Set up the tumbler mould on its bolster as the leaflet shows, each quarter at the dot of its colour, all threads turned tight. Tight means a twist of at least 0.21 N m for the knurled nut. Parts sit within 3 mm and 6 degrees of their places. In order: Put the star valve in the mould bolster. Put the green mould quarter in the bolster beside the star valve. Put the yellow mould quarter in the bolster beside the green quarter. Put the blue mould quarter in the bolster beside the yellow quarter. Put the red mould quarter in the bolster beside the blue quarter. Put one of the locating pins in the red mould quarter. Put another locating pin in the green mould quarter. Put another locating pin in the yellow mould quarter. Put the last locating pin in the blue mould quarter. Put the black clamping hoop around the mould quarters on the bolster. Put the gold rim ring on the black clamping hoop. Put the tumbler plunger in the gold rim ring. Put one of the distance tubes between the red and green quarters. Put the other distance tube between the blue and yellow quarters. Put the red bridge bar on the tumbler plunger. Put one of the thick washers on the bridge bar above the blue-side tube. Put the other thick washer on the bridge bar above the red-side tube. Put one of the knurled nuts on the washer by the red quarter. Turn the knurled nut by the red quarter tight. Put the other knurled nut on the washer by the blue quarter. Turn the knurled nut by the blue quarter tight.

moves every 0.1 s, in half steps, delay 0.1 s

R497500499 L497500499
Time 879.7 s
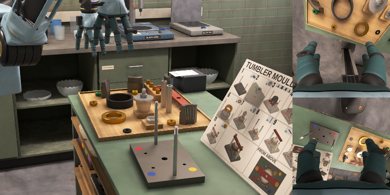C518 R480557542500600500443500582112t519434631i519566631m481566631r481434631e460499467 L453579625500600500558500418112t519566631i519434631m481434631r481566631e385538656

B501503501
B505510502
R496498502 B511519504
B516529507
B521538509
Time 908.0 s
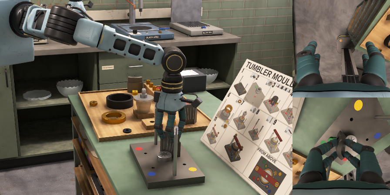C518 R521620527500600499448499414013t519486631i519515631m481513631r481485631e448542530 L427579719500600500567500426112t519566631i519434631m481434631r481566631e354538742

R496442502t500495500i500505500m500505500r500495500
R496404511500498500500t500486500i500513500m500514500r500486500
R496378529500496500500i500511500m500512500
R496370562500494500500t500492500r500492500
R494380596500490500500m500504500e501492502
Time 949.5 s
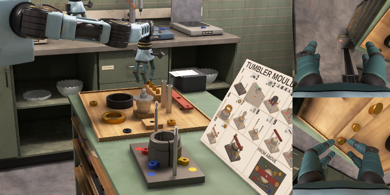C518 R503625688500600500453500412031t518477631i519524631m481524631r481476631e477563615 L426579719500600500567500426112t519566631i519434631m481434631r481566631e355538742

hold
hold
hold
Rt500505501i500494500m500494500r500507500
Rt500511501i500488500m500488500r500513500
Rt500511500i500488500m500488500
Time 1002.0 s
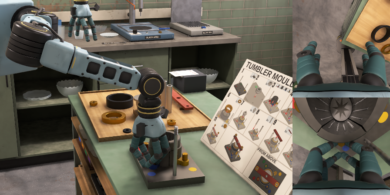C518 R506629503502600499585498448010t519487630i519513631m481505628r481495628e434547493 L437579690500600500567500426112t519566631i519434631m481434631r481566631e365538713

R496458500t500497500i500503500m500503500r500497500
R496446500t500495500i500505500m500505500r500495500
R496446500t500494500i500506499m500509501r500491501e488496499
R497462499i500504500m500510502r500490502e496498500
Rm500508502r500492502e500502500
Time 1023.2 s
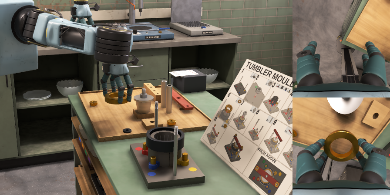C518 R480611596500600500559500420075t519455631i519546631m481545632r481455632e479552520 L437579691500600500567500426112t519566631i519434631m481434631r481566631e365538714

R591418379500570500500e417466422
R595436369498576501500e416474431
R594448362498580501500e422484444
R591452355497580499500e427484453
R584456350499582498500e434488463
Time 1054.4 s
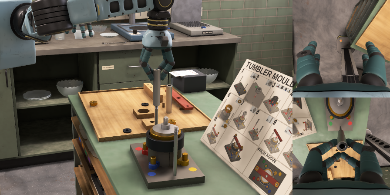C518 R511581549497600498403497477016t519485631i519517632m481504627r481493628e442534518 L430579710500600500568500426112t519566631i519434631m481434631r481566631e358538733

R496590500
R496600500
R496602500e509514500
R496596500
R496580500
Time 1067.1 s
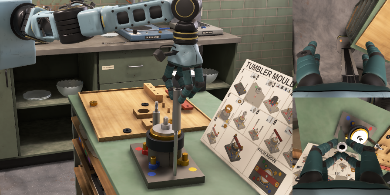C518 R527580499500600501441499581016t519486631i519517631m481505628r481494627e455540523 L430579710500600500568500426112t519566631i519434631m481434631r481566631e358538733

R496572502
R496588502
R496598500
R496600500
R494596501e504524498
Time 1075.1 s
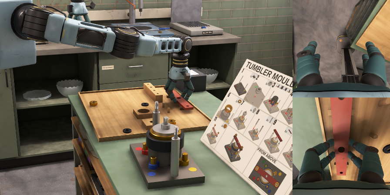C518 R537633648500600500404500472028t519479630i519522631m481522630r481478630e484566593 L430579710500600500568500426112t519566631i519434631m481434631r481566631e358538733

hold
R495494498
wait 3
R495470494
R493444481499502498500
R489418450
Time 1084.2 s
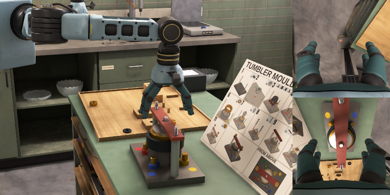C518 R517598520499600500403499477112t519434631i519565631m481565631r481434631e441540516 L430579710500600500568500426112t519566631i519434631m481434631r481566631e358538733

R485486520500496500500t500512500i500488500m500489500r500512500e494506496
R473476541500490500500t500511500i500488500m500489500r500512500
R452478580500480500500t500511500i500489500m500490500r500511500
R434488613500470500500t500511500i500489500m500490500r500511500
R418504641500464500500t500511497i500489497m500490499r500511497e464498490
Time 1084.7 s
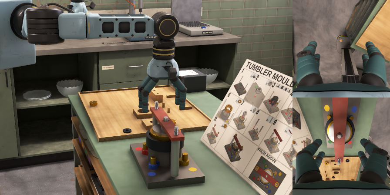C518 R513596528499600500404500471089t519448631i519552631m481553632r481447631e439540516 L430579710500600500568500426112t519566631i519434631m481434631r481566631e358538733

R411518653500460500500t500511491i500489492m500490495r500511492
R410532656502460499500t500514485i500487486m500490489r500513486
R410546656503460501500t500515483i500484483m500483482r500516483
R415568647503462501500t500512487i500487486m500485484r500513486e526504508
R420590635503464501500t500505494i500495494m500489488r500505494e543512511
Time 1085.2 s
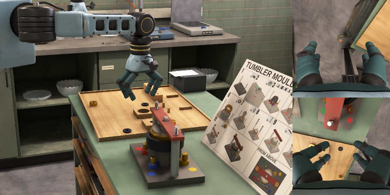C518 R498601557501600499415500447047t519469615i519533618m481535620r481467618e434539514 L430579710500600500568500426112t519566631i519434631m481434631r481566631e358538733

R432614614503470501500t500502498i500497496m500496495r500504496
R444630593503476501500t500501500i500498499m500499500r500503499
R459632564503484501500t500505497i500491496m500494498r500509496
R471622541503490501500t500502499i500497499m500497499r500502499
R482600522t500505497i500493497m500492495r500507497
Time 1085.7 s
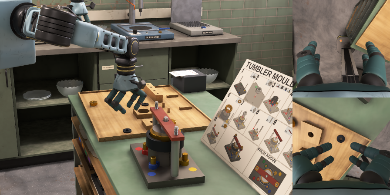C518 R487624576500600499426499433034t519475610i519525611m481526612r481476611e445541518 L430579710500600500568500426112t519566631i519434631m481434631r481566631e358538733

R487574510t500497501i500503500m500502499r500497500
R493546503502498499500m500503500
hold
Rr500497501
hold
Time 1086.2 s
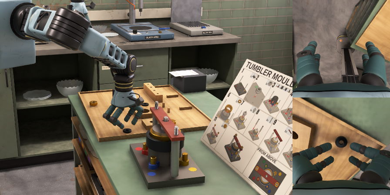C518 R485636578500600500427500432036t519473611i519526611m481526611r481474611e452543521 L430579710500600500568500426112t519566631i519434631m481434631r481566631e358538733

hold
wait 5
R496510502
R493520503
R493526503
R495524503
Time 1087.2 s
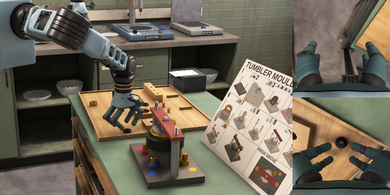C518 R485637579500600500427500432037t519473611i519526611m481526611r481473611e452543521 L430579710500600500568500426112t519566631i519434631m481434631r481566631e358538733

hold
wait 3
Ri500501501
Rm500501501
Rt500504498i500496498m500496498r500504498
R496502500t500510498i500490498m500490498r500510498
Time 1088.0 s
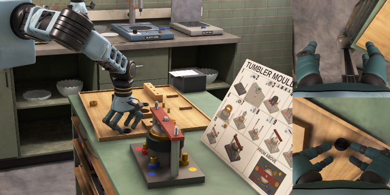C518 R485640579500600500427500432037t519473611i519526611m481526611r481473611e454544522 L430579710500600500568500426112t519566631i519434631m481434631r481566631e358538733

R496502500500502500500t500510498
Rt500511499i500489499m500489499r500510499
R497500499500500500500t500499500i500500499m500495500r500505500
R497500499i500501499m500495500r500505500
R497500499500500500500t500502498i500497498m500499499r500501499
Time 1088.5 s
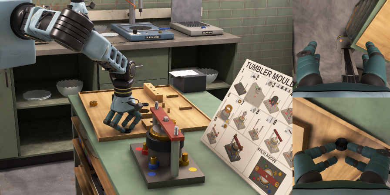C518 R485640579500600500426500432022t519482610i519520610m481515609r481484609e454544522 L430579710500600500568500426112t519566631i519434631m481434631r481566631e358538733

Rt500506497i500493497m500497497r500503497
Rt500506498
hold
Rt500502500
Rt500503499
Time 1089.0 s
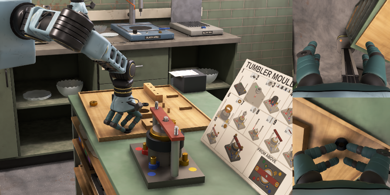C518 R485640579500600500426500432019t519483608i519518608m481512606r481488606e454544522 L430579710500600500568500426112t519566631i519434631m481434631r481566631e358538733

Ri500494498m500499500r500501500
R498498501
R497478499e488500493
R499448498t500504498m500499499r500502499e473496486
R503406492500504500500e454490478
R507374481500508500500
R516356464500514500500
R526352443500522500500t500505498i500493496m500499500
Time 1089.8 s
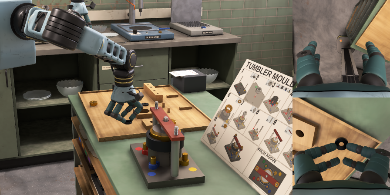C518 R486629578500600500425500434018t519483609i519518609m481511606r481490606e448542519 L430579710500600500568500426112t519566631i519434631m481434631r481566631e358538733

R541362419500532500500e432490479
R553380397500542500500e441492484
R563404377501550502500e457496489
R573428364501554502500e475496494
R577450355500558500500e493498499
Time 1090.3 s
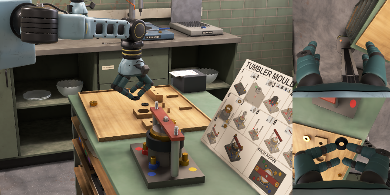C518 R494604562501600500413501451018t519484609i519518610m481510606r481490606e434540514 L430579710500600500568500426112t519566631i519434631m481434631r481566631e358538733

R579468350498560501500e510502502
R579480345497562499500
R579490345497562499500
R578496348497562499500
R576498356497558499500
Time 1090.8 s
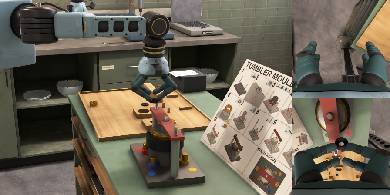C518 R510597534499600501401500489018t519484609i519518610m481510606r481490606e436540515 L430579710500600500568500426112t519566631i519434631m481434631r481566631e358538733

R565502372497552499500
R554506390496544497500e559516521
R542510416496534497500e551518520
R529514440496526497500
R516510464
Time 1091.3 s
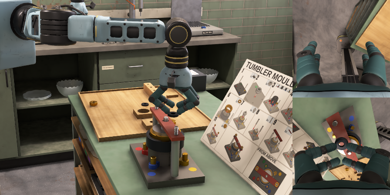C518 R523598510499600501402499522018t519484609i519518610m481510606r481490606e447542519 L430579710500600500568500426112t519566631i519434631m481434631r481566631e358538733

R507506481
hold
hold
hold
hold
hold
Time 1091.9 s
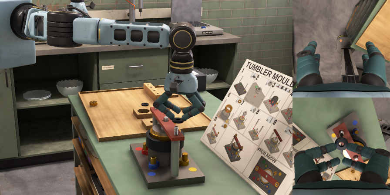C518 R526600505500600500404500529018t519484609i519518610m481510606r481490606e450543520 L430579710500600500568500426112t519566631i519434631m481434631r481566631e358538733

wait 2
R496498497
R495498494
R493498490
R491496486
R493498486
R493500486
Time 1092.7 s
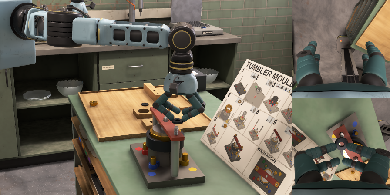C518 R525599503500600500404500529018t519484609i519518610m481510606r481490606e450543520 L430579710500600500568500426112t519566631i519434631m481434631r481566631e358538733

R493504486
R493506490
R495506494
R496506497
R496506500
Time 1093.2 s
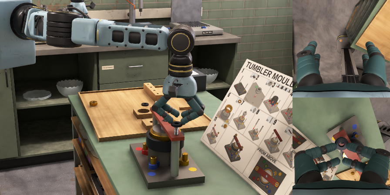C518 R525601501500600500404500529018t519484609i519518610m481510606r481490606e450543520 L430579710500600500568500426112t519566631i519434631m481434631r481566631e358538733

R496508500
R496510500
R496512500
R497512499
R498512501
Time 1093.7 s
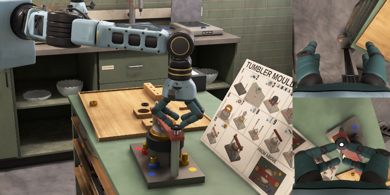C518 R524603501500600500404500529018t519484609i519518610m481510606r481490606e450543520 L430579710500600500568500426112t519566631i519434631m481434631r481566631e358538733

R497514499
R496514500
R496512500
R496510502
hold
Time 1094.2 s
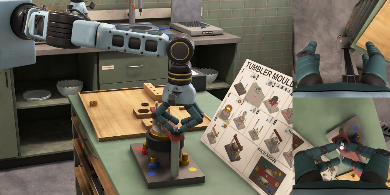C518 R524606501500600500404500529018t519484609i519518610m481510606r481490606e450543520 L430579710500600500568500426112t519566631i519434631m481434631r481566631e358538733

R498504501
hold
hold
hold
Rt500504498
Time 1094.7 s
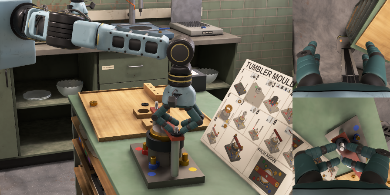C518 R524607501500600500404500529018t519484609i519518610m481510606r481490606e450544520 L430579710500600500568500426112t519566631i519434631m481434631r481566631e358538733

Rt500502499i500497498
Rt500499500i500501500
R496494502t500497500i500503500m500503500r500497500
R497476508500498500500t500495500i500505500m500505500r500495500
R496454520500494500500t500490503i500510503m500514504r500486504
R496442557500480500500t500492502i500507502m500514505r500486505
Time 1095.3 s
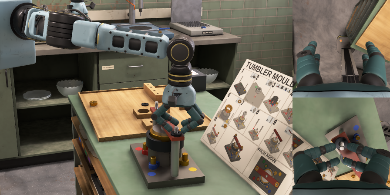C518 R524606501500600500404500528023t519481609i519520610m481512606r481488606e450543520 L430579710500600500568500426112t519566631i519434631m481434631r481566631e358538733

R493444598500468500500e483492492
R494460636500454500500m500507503
R495480657500448500500
R494498669500444500500r500498501
R493510672501442502500
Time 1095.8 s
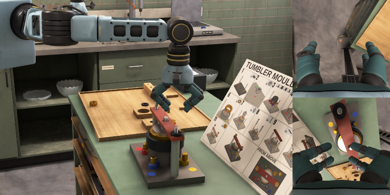C518 R524597520500600499400501508038t519473611i519527612m481526611r481475610e447541519 L430579710500600500568500426112t519566631i519434631m481434631r481566631e358538733

R491518672503442501500m500501500
R486520672503442501500
R483522674503442501500
R477522675503440501500
R471524673503440501500
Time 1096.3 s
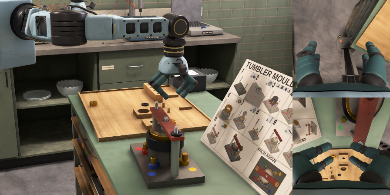C518 R523600553500600499405500469038t519473611i519527612m481527611r481473611e453542522 L430579710500600500568500426112t519566631i519434631m481434631r481566631e358538733

R466524671503440501500
R461524669502442499500
R456524669502442499500
R450524665502442499500
R445522665503442501500
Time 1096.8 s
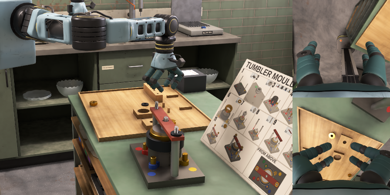C518 R518605586500600499425500434038t519473611i519527612m481527611r481473611e465547530 L430579710500600500568500426112t519566631i519434631m481434631r481566631e358538733

R442524662503442501500e568540587
R438530660503444501500e565538600
R439540655502444499500e559538605
R440554650500446500500e552540615
R444572635502452499500e541542609
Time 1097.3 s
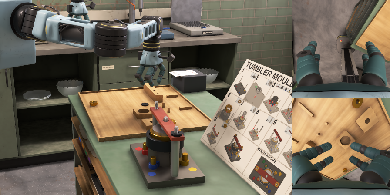C518 R507611618500600500455500411038t519473611i519527612m481527611r481473611e478555547 L430579710500600500568500426112t519566631i519434631m481434631r481566631e358538733

R452588618502458499500
R461596587502468499500
R475594559502478499500
R484582532502488499500
R492566515
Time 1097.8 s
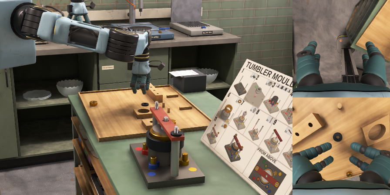C518 R499627640500600499481499402038t519473611i519527612m481527611r481473611e484563566 L430579710500600500568500426112t519566631i519434631m481434631r481566631e358538733

R495542504
hold
hold
hold
hold
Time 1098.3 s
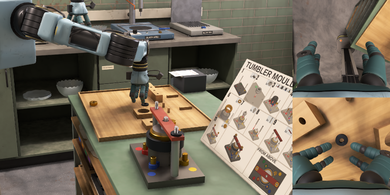C518 R498636642500600500483500401038t519473611i519527612m481527611r481473611e484566568 L430579710500600500568500426112t519566631i519434631m481434631r481566631e358538733

hold
R501510497
R503520496
R501526497
R501522497
R499514498
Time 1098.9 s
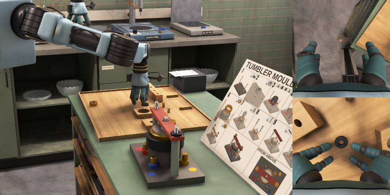C518 R499638642500600500483500401038t519473611i519527612m481527611r481473611e484567568 L430579710500600500568500426112t519566631i519434631m481434631r481566631e358538733

hold
hold
hold
hold
Rt500510498i500491498m500490498r500510498
R496502500i500490498
